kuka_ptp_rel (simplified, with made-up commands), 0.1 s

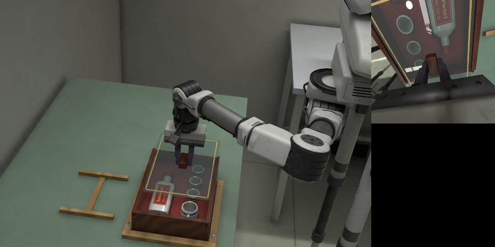R joints -81 103 84 121 75 88 50, 625 130 85, 0 -1 -100, 100 0 0, 24. Torso joints 564. Base. Camera 494 1234 993, 10 -81 -57, -99 -15 5

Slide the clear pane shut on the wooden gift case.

PTP_REL {A1 -1.43, A2 -0.33, A3 0.10, A4 -1.19, A5 0.31, A6 0.37, A7 2.60}
GRIP(13.9)
